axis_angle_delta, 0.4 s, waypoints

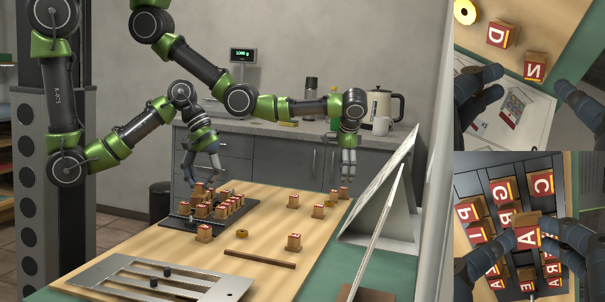R 400 -39 104, -3 0 -100, -100 8 3, 19, tips 0 -19 144, 12 16 146, -12 17 146. L 717 349 84, 4 -14 -99, -33 93 -14, 48, tips 0 33 146, 12 -32 146, -12 -32 147. Base. Camera 937 -1173 442, -37 91 -19, 92 39 5

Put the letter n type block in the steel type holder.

right position: -2.4 -0.7 -0.3; rotation: 0.09 0.05 0.99 5.0; gripper: 0.4; thumb: 0.0 1.1 -0.4; index: 0.0 -1.0 -0.3; middle: 0.0 -0.9 -0.3
left position: 0.1 0.0 0.0; gripper: 4.8; thumb: 0.0 0.0 0.0; index: 0.0 0.0 0.0; middle: 0.0 0.0 0.0
base: 0.0 0.0 0.0
